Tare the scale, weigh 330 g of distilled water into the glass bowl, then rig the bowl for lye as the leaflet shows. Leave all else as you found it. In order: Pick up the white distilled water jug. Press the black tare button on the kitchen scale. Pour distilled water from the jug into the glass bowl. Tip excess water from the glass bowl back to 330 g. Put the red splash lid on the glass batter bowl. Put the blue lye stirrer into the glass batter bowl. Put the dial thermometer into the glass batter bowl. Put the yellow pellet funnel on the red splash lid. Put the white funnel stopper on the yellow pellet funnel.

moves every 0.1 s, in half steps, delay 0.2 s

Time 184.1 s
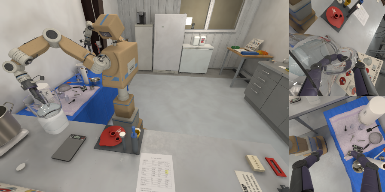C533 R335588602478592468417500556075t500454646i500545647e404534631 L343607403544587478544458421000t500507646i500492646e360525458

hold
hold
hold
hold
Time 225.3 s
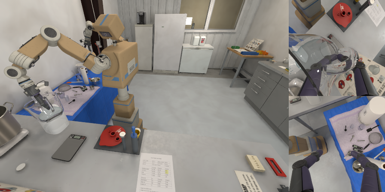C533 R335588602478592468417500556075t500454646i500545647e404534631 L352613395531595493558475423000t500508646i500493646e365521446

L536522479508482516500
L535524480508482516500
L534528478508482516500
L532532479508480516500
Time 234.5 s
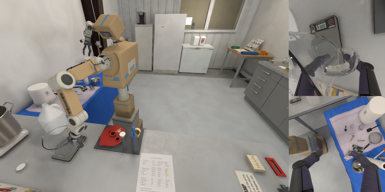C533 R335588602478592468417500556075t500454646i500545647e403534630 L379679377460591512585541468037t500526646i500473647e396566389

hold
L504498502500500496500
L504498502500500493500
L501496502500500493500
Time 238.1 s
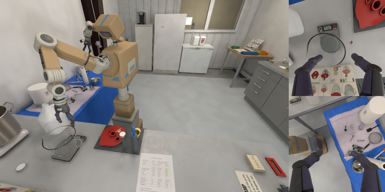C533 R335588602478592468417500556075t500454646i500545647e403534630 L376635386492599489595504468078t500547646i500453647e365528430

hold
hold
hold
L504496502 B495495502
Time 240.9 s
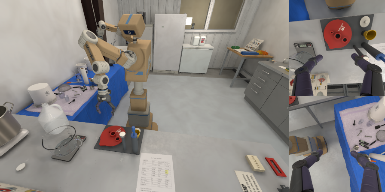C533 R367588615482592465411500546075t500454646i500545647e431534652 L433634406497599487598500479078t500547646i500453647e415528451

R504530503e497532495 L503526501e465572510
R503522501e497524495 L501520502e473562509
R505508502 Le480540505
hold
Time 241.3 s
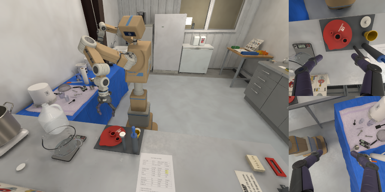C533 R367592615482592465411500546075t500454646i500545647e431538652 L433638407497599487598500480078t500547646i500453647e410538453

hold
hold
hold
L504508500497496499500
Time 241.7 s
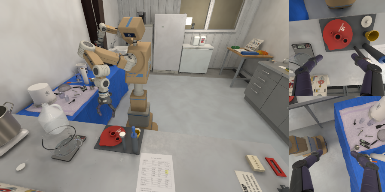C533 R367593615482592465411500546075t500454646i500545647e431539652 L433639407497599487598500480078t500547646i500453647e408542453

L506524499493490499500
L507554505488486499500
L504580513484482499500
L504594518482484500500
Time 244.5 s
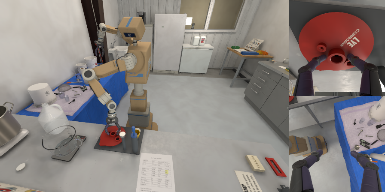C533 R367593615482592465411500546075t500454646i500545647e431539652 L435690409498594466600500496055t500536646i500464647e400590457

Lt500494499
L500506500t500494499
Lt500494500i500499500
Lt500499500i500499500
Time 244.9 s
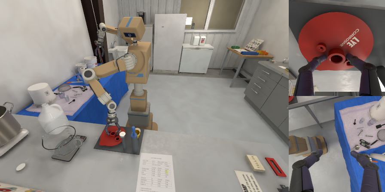C533 R367593615482592465411500546075t500454646i500545647e431539652 L435690409498594466600500496050t500532646i500465647e400590457

Lt500493498i500513498
Lt500485496i500525494
Lt500478492i500534489
Lt500479493i500529490
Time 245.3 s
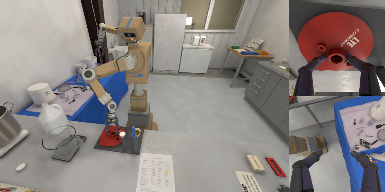C533 R367593615482592465411500546075t500454646i500545647e431539652 L435691409498594466600500496047t500529646i500466646e400590457

Lt500478493i500530490
hold
L501502502
L501496502
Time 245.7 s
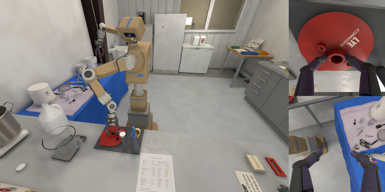C533 R367593615482592465411500546075t500454646i500545647e431539652 L435691408499594466600500496039t500527645i500471645e400590457

L499486503
L494464505501504502500
L488442508500510500500
L471420510500518500500
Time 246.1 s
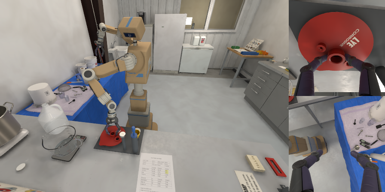C533 R367593615482592465411500546075t500454646i500545647e431539652 L435690409498594467600500496039t500526645i500471646e400589457

L457406508500524500500
L447400497503526501500
L444402485501526502500
L442406472500524500500
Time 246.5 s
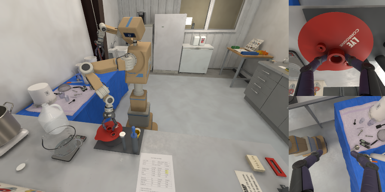C533 R367593615482592465411500546075t500454646i500545647e431539652 L429676410495594467599500485039t500526645i500470646e397576459

L441408466500522500500
L439414461500522500500
L434420456498522501500
L430424452498522501500
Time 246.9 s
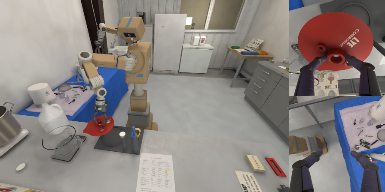C533 R367593615482592465411500546075t500454646i500545647e431539652 L416656405489595469595500468039t500526645i500470646e398558462

L426430449501524502500
L424442448501524502500
L417452447499524503500
L408470447498526501500
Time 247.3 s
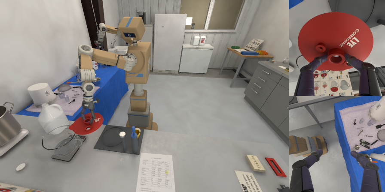C533 R367593615482592465411500546075t500454646i500545647e431539652 L401641395484595472588500453039t500526645i500470646e402549461

L403490451498526501500
L406514461499524503500
L410534470499522503500
L423546479499520503500
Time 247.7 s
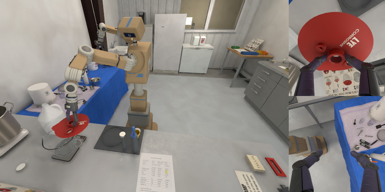C533 R367593615482592465411500546075t500454646i500545647e431539652 L382636384480595475578500438039t500526645i500470646e405550452

L439548489497516504500
L454544496498512505500
L464538500499510503500
L479526502
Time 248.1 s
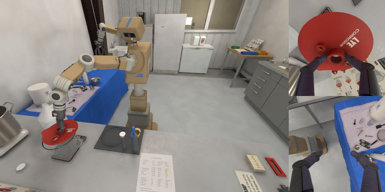C533 R367593615482592465411500546075t500454646i500545647e431539652 L365645379477595478568500427039t500526645i500470646e408561442

L490516503499504503500
L497506504
hold
hold
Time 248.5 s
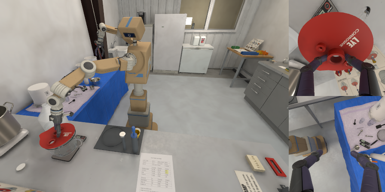C533 R367593615482592465411500546075t500454646i500545647e431539652 L359651379475594479565500424039t500526645i500470646e410569437

hold
hold
hold
L507496505
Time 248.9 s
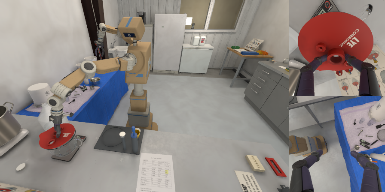C533 R367593615482592465411500546075t500454646i500545647e431539652 L359652379474594479564500423039t500526645i500470646e410569437

hold
L505494506
hold
hold
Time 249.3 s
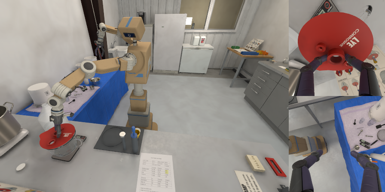C533 R367593615482592465411500546075t500454646i500545647e431539652 L359652379474594479564500424039t500526645i500470646e409569437

hold
L506500504
L508504503
L507504501
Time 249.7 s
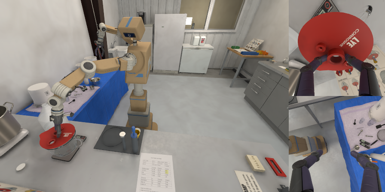C533 R367593615482592465411500546075t500454646i500545647e431539652 L359652379474594479564500423039t500526645i500470646e409569438

L505504502
L504504505
L504506505
L504506505
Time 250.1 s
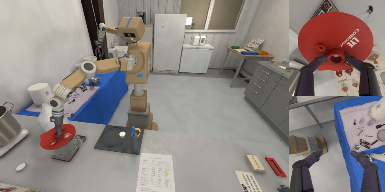C533 R367593615482592465411500546075t500454646i500545647e431539652 L360654379474594479564500423039t500526645i500470646e410570437

L504504503
L504494503
hold
hold
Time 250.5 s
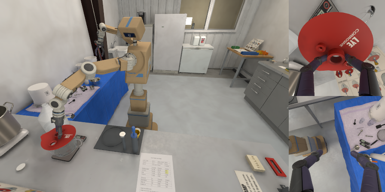C533 R367593615482592465411500546075t500454646i500545647e431539652 L360655379474594478564500423039t500526645i500470646e410571437

L504496505
hold
hold
hold
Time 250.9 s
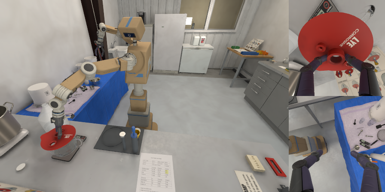C533 R367593615482592465411500546075t500454646i500545647e431539652 L360655379474594479564500423039t500526645i500470646e410571437

hold
hold
Lt500484495i500524493
Lt500495499i500509499
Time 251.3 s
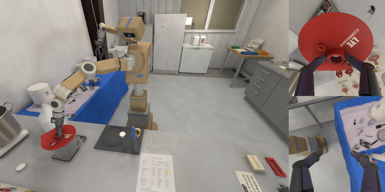C533 R367593615482592465411500546075t500454646i500545647e431539652 L360655379474594479564500423039t500526645i500470646e410571437

Lt500501500i500499500
Lt500503500i500497500
Lt500504500i500495500
Lt500516500i500486500
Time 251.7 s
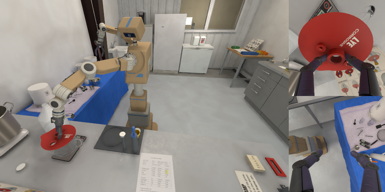C533 R367593615482592465411500546075t500454646i500545647e431539652 L360655379474594479564500423042t500527646i500469646e410571437

Lt500516500
Lt500513500i500488500
Lt500503500i500492500
Lt500499500i500499500
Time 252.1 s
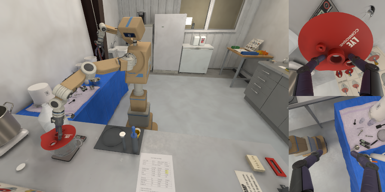C533 R367593615482592465411500546075t500454646i500545647e431539652 L360655379474594479564500423067t500541646i500458646e410571437

hold
hold
Li500502500
hold
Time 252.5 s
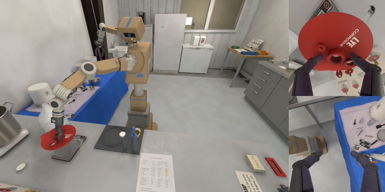C533 R367593615482592465411500546075t500454646i500545647e431539652 L360655379474594479564500423075t500544646i500453646e410571437

hold
hold
L504490505i500503500
L506482504
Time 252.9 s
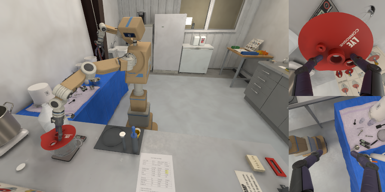C533 R367593615482592465411500546075t500454646i500545647e431539652 L360655379474594479564500423073t500544646i500454646e410571437

L507472505
L511464508
L514450511500498500500
L523440511501494497500
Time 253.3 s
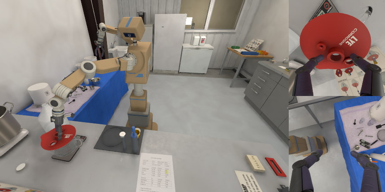C533 R367593615482592465411500546075t500454646i500545647e431539652 L360652379474594479564500424071t500544646i500457646e409569438

L547442510502482495500
L571450508501468493500
L591458505500462491500
L602464504500462491500
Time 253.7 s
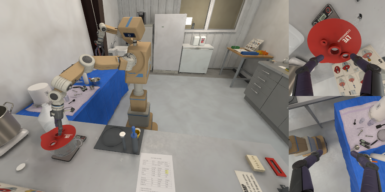C533 R367593615482592465411500546075t500454646i500545647e431539652 L365642380477595478568500427070t500544646i500457646e407559443

L608468503500464491500
L613470503498466492500
L616472501498468492500
L616476501497470493500
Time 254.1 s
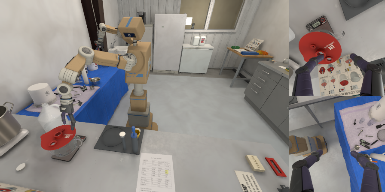C533 R367593615482592465411500546075t500454646i500545647e431539652 L385635381488595473585496448070t500544646i500457646e406549450

L614478502495472494500
L617480503495472494500
L619482502494474496500
L616484501494476496500
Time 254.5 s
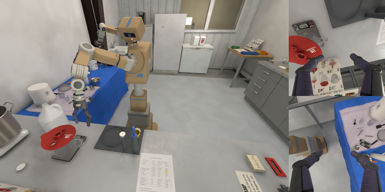C533 R367593615482592465411500546075t500454646i500545647e431539652 L408630380497595469594492467070t500544646i500457646e407544454

L618486500493478499500
L619488502493478499500
L619492502491478500500
L619494502489478501500
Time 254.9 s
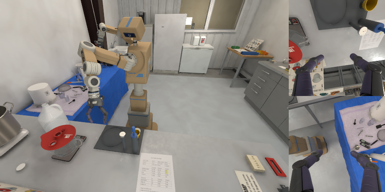C533 R367593615482592465411500546075t500454646i500545647e431539652 L432627380504593464598489484070t500544646i500457646e409542452

L617498503490480503500
L616502506489480505500
L614508507486480509500
L610512507485482510500
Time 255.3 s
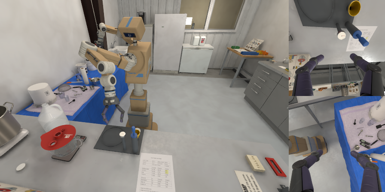C533 R367593615482592465411500546075t500454646i500545647e431539652 L456627380509591459600490500070t500544646i500457646e415541443

L586514507486486509500
L557512508490490507500
L529506506493494503500
hold
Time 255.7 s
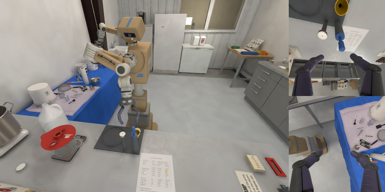C533 R367593615482592465411500546075t500454646i500545647e431539652 L477629380508588452599498512070t500544646i500457646e428542430

hold
hold
hold
hold
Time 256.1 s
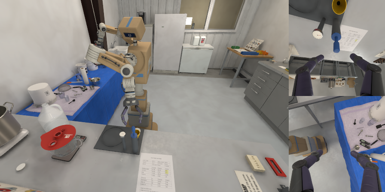C533 R367593615482592465411500546075t500454646i500545647e431539652 L480630381508586450599500515070t500544646i500457646e431542428

hold
hold
L500496500
hold
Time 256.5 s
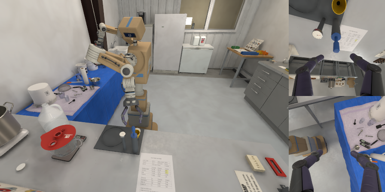C533 R367593615482592465411500546075t500454646i500545647e431539652 L480630381508586450599500515070t500544646i500457646e431542428

hold
hold
L504506500t500495500i500505500
L503518496
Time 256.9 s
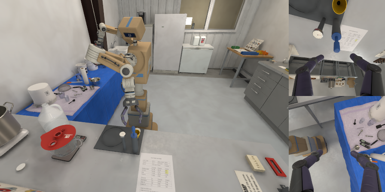C533 R367593615482592465411500546075t500454646i500545647e431539652 L480630380508586450599500515070t500544646i500457646e431542428

L504532494501500502500t500495500i500505500
L503540492t500495500i500505500
L504540494t500495500i500505500
L502532495t500495500i500505500
